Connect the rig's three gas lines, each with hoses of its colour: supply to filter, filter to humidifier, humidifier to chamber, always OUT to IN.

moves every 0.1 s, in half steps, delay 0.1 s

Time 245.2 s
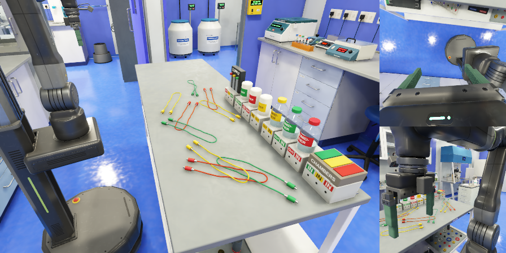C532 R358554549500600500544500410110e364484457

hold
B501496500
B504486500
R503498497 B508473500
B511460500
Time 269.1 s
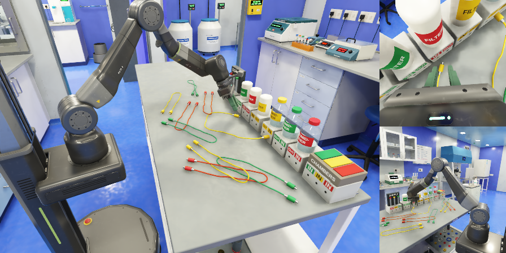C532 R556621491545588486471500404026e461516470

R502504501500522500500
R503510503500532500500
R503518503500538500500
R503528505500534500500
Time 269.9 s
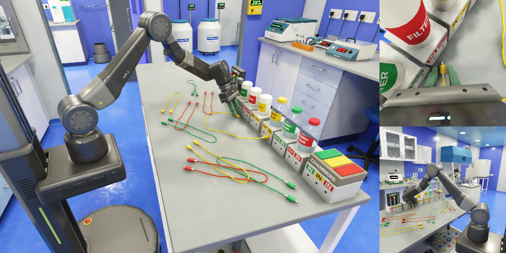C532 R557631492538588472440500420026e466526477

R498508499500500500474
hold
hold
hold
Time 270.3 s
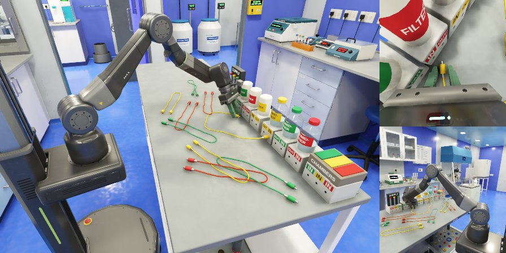C532 R557632493537588472440500420024e467527478

hold
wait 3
R499478498
R499454498500498500500
R499434487500492500500
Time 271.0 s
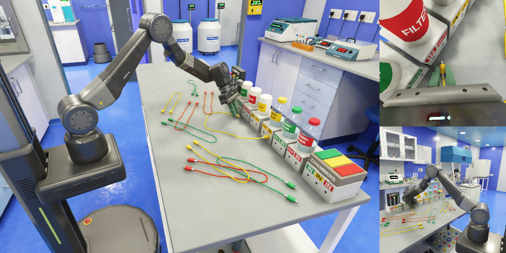C532 R557631492537588472440500420013e467526477

R499428473500482500500
R502440447502462501500
R503460422502442501500
R503480407500434500500
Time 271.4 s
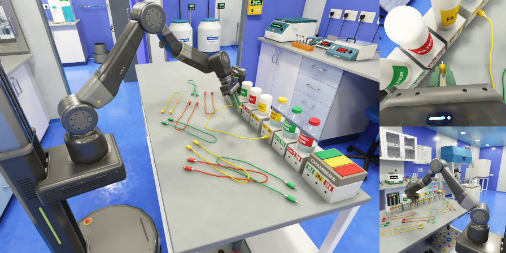C532 R557617487541588479454500411013e462516469

R503492409500434500500
R504502418500438500500
R505510429500442500500
R509522446498456499500
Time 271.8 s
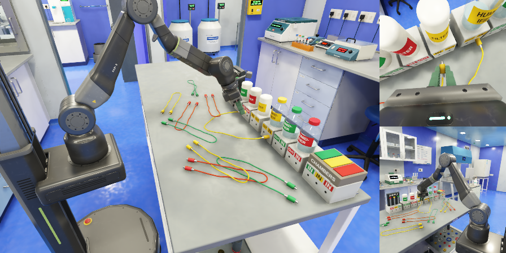C532 R558615467547588501501501400013e459507453

R514532466498470499500
R511530484498482499500
R508520494500492500500
R502510501
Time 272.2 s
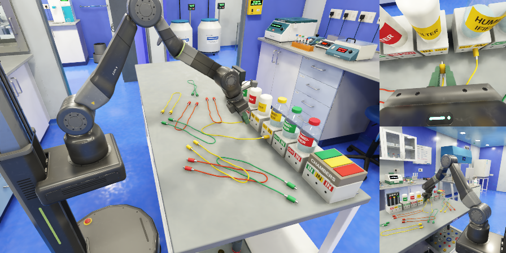C532 R561621459545588512526500403013e464509448

hold
R498500499
hold
hold
hold
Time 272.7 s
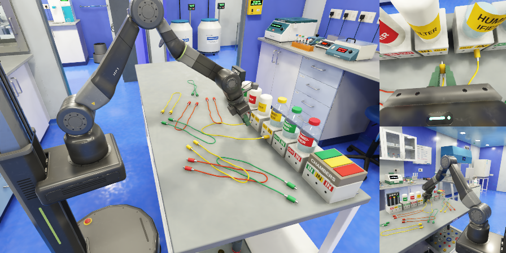C532 R562623459545588513526500404013e465510448

R498498501
R501500502
R511502505
R519506507
R519508507
R513510504
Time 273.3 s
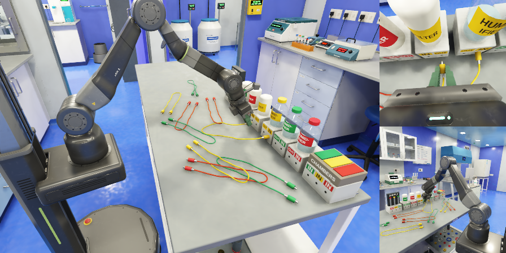C532 R564624460545588513526500404013e467512448

R510510503
R508510502
R506508502
R506502502
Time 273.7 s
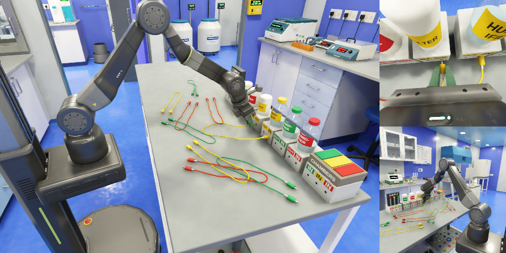C532 R567626461545588513526500404013e470515449

R508498502501500498500
R512496503
R515496504501500496500
R519496505500500494500
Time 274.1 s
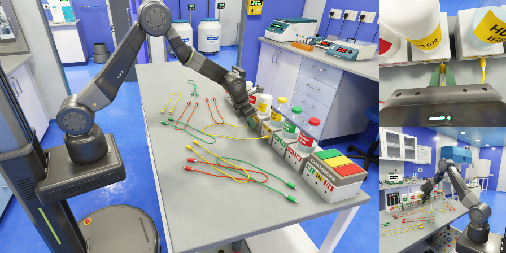C532 R568627461545589513526500404013e471516449

R523496506
R525498507502500492500
R531498509
R533498509
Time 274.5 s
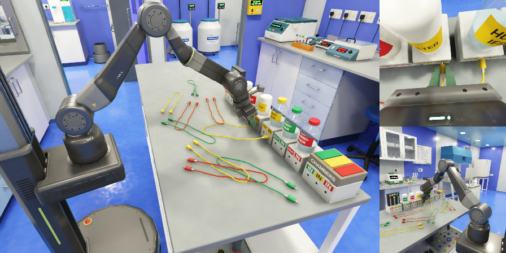C532 R569627461545589512526500404013e471517450

hold
hold
hold
R510498503502500494500
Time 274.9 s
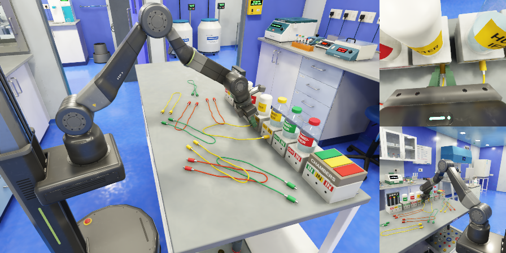C532 R570627462545589512526500404013e472518450

R498500499501500498500
R494500498
hold
hold
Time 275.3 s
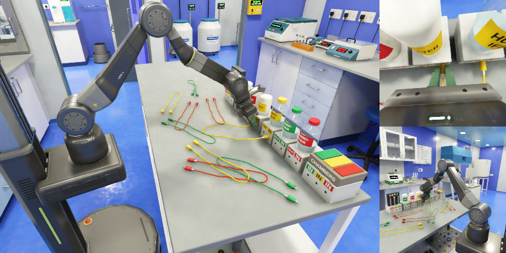C532 R570627462545588513526500404013e472517450

hold
R496500499500500500514
hold
hold
hold
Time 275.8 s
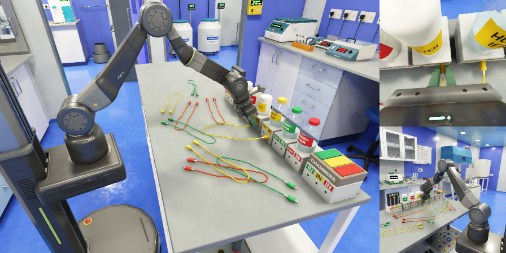C532 R570627461545588513526500404023e471517450

R496492499
R488476497
R482456491500502500500
R484446462500512500500
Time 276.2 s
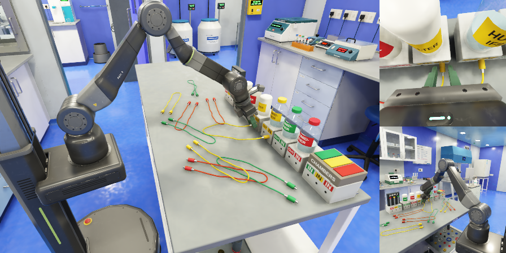C532 R569625461545588513526500404027e470515449

R491452429500524500500
R505468400500536500500
R516486382500546500500
R523496373500550500500
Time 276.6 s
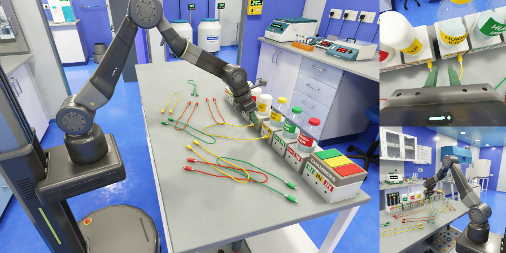C532 R568616447547588505510500400027e465509443

R523498372498550499500
R521498373498548499500
R521498373500548500500
R521498373500550500500
